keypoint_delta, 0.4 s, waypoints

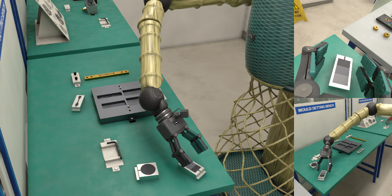R 153 783 829, 60 59 -54, -68 1 -73, 72. Camera 852, 0 56 83, 100 0 0

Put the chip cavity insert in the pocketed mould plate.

R499517489499502500499501501
